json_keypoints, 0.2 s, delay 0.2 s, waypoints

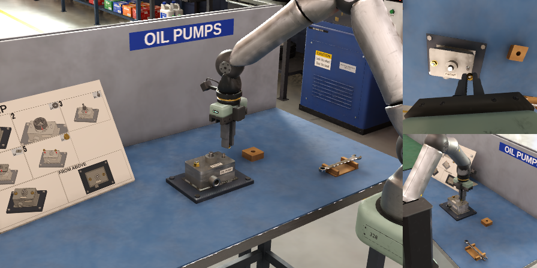R 220 -473 116, 0 0 -100, -97 -24 0, 12. Base. Camera 1093 606 734, -54 -74 -39, -81 58 1
{"arm": {"points": [220.4, -472.6, 235.8, 235.7, -468.7, 115.8, 204.4, -476.5, 115.8]}, "base": [0.0, 0.0, 0.000]}

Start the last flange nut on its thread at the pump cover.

{"arm": {"points": [225.9, -480.4, 221.6, 234.9, -475.8, 101.6, 217.7, -486.1, 101.6]}, "base": [-0.5, 0.0, 0.000]}
